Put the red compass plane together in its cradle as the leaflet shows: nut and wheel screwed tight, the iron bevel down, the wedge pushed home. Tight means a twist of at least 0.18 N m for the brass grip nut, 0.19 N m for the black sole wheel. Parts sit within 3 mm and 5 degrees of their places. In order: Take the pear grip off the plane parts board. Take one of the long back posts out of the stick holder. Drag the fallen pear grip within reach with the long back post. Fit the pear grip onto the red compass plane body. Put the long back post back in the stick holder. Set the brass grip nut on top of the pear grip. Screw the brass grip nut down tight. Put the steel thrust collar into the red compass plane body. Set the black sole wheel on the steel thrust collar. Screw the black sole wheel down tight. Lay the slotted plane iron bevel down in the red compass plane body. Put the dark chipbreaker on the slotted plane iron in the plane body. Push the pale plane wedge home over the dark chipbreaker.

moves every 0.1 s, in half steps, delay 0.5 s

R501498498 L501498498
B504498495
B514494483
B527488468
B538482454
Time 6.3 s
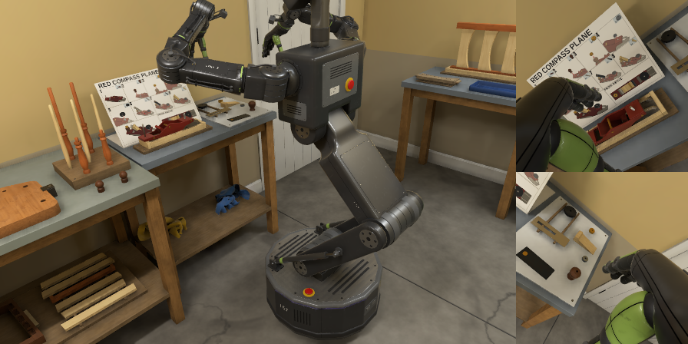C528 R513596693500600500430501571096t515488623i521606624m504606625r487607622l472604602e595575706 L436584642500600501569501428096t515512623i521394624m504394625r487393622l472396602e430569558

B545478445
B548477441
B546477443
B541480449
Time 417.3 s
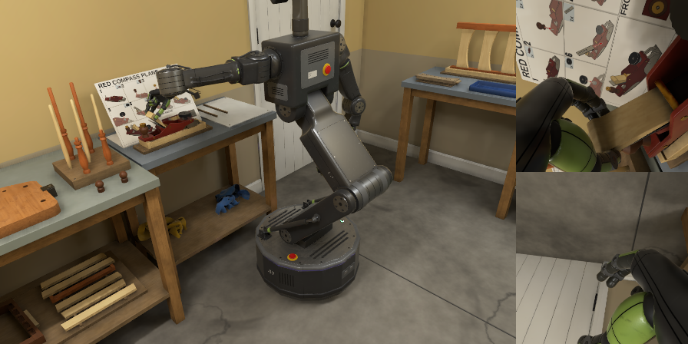C528 R577753732489496599479598502070t515505624i524589625m506590626r490540566l478539560e605659693 L380637640447570451569502428037t515480624i524427625m506427625r490457556l478458551e424585572

L510518514498502499500
L516522516498502499500
L516520516
L512516511
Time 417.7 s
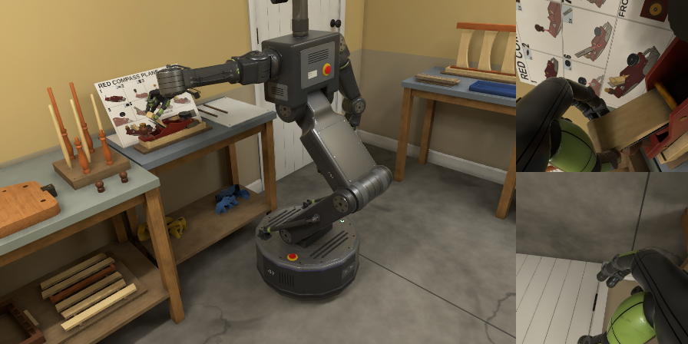C528 R577753732489496599479598502070t515505624i524589625m506590626r490540566l478539560e605659693 L380638641448570452568501427037t515480624i524427625m506427625r490457556l478458551e424585572

L509512509
L507506507
L504504505
L504504505
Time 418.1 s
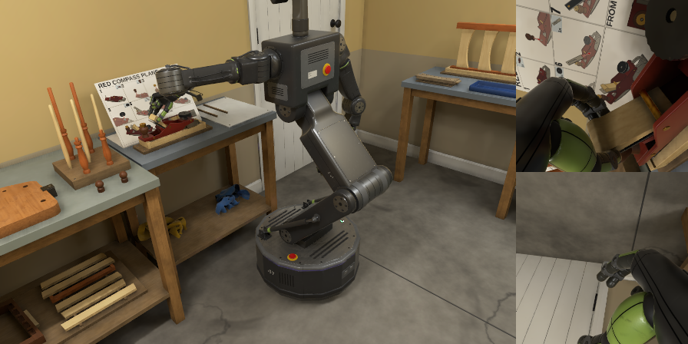C528 R577753732489496599479598502070t515505624i524589625m506590626r490540566l478539560e605659693 L382642644448571452567499426037t515480624i524427625m506427625r490457556l478458551e422586575

L504504505
hold
L503500502
hold
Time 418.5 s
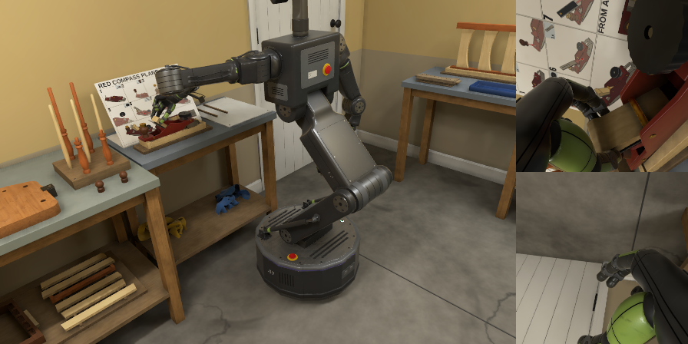C528 R577753732489496599479598502070t515505624i524589625m506590626r490540566l478539560e605659693 L384644645448571452567499426037t515480624i524427625m506427625r490457556l478458551e421586577

hold
Lt501487497i500506499m500506498
Lt501500500i500501500m500501500
Lt500502500i500498500m500498500
L502500504t500504500i500496500m500496500
Lt500508500i500491500m500491500r500501502l500501501
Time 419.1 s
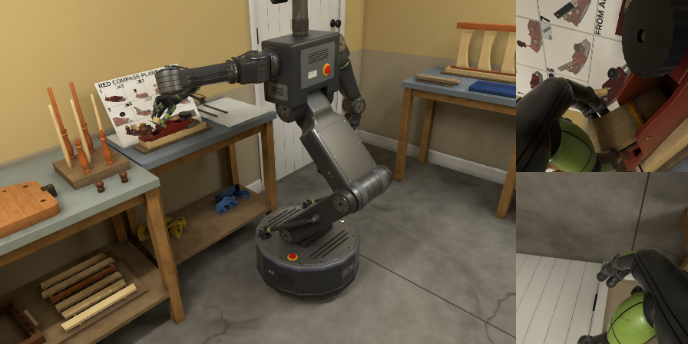C528 R577753732489496599479598502070t515505624i524589625m506590626r490540566l478539560e605659693 L384645645448571452567499426039t515480624i524427625m506427625r490457556l478458551e421587578

L502498501t500508500r500503503l500502505
Lt500505500i500496500m500496500r500501505l500501504
Lt501501500r500501503l501502504
Li500501500r500499505l501501505
Lr500501505
Lt500499500r500501505
hold
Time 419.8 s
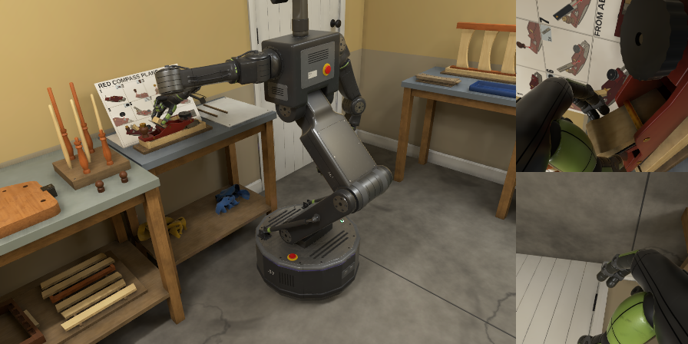C528 R577753732489496599479598502070t515505624i524589625m506590626r490540566l478539560e605659693 L384646646448571452567499426053t514487624i524419625m506419625r490458557l478459552e421587578

hold
L507486507
L515470513
L520452510505500493500
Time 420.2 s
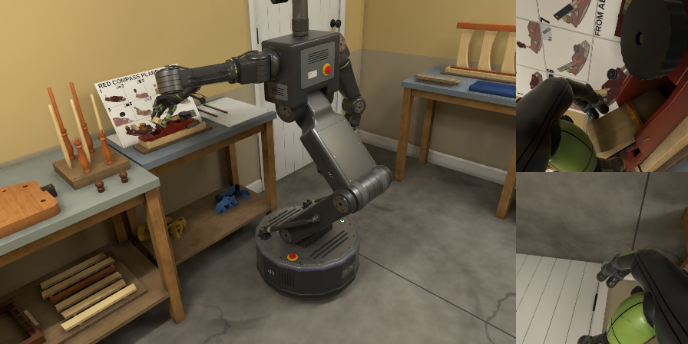C528 R577753732489496599479598502070t515505624i524589625m506590626r490540566l478539560e605659693 L384646646448571452567499426055t515489624i524418625m506418625r490459563l479461558e421587578

L520436497512500487500
L508426461523498475500
L497426429534498463500
L489430409540498455500
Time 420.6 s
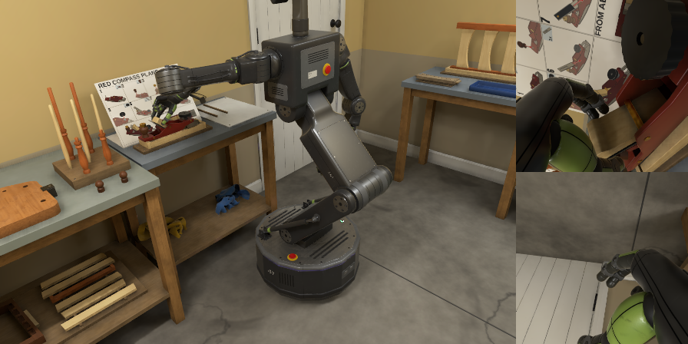C528 R577753732489496599479598502070t515505624i524589625m506590626r490540566l478539560e605659693 L385644646448571452567499426054t515488624i524419625m506418625r490460566l479461559e421586579

L486436406541500456500
L485446421537500462500e565534436
L490456439529500469500e541528463
L493468455520500475500e524518480
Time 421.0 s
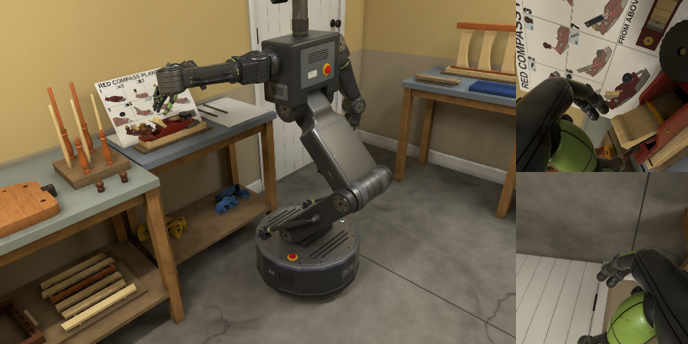C528 R577753732489496599479598501070t515505624i524589625m506590626r490540566l478539560e605659693 L388632644456580459568499426054t515488624i524419625m506418625r490460566l479461559e425584570

L494476467514500480500e515514489
L496482478511500488500
L497490488505500493500
L498498496501498496500
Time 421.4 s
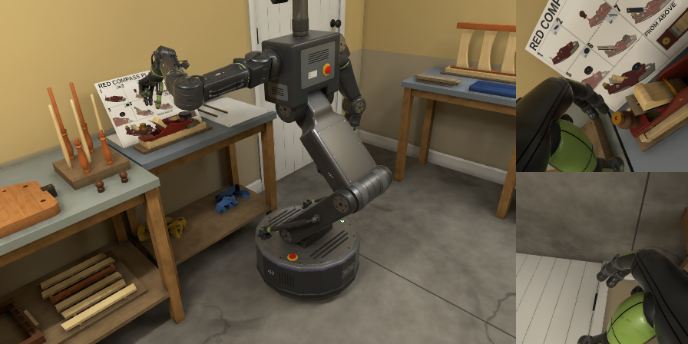C528 R577753731489496599479598502070t515505624i524589625m506590626r490540566l478539560e605659693 L387619625484598486568501426054t515488624i524419625m506418625r490460566l479461559e442590549

hold
L500498503500500500500
hold
hold
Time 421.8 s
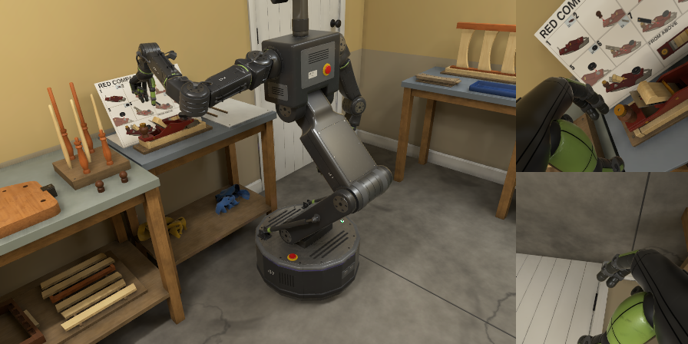C528 R577753732489496599479598502070t515505624i524589625m506590626r490540566l478539560e605659693 L386614617498600500567501426054t515488624i524419625m506418625r490460566l479461559e446593545

hold
hold
hold
hold
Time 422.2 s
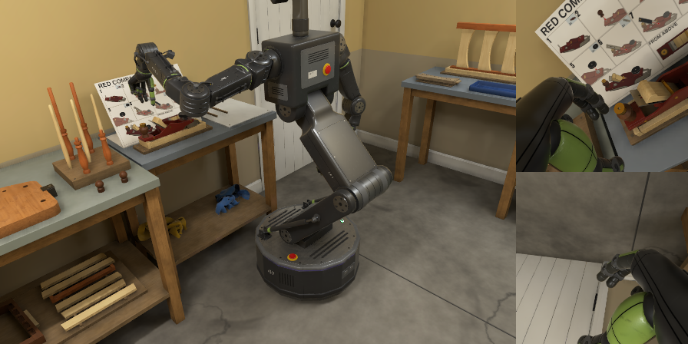C528 R577753732489496599479598502070t515505624i524589625m506590626r490540566l478539560e605659693 L386613617500600500568500426054t515488624i524419625m506418625r490460566l479461559e446593545

hold
hold
hold
hold
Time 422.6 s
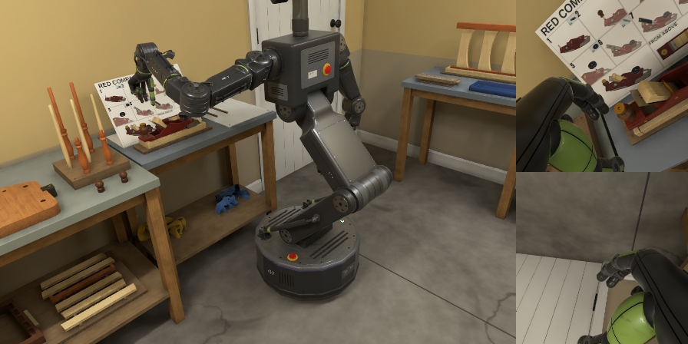C528 R577753732489496599479598502070t515505624i524589625m506590626r490540566l478539560e605659693 L386613617500600500568500426054t515488624i524419625m506418625r490460566l479461559e446593545

hold
hold
hold
hold
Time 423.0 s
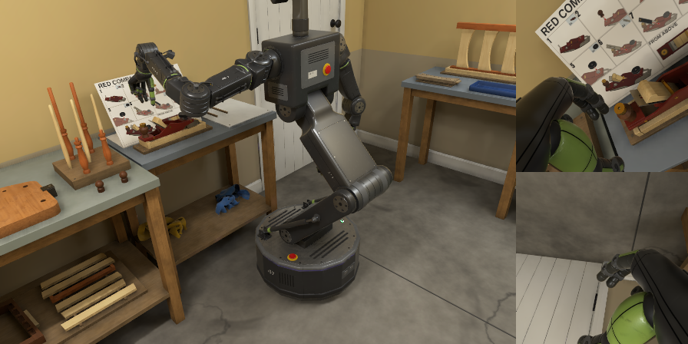C528 R577753732489496599479598502070t515505624i524589625m506590626r490540566l478539560e605659693 L386613617500600500568500426054t515488624i524419625m506418625r490460566l479461559e446593545

done
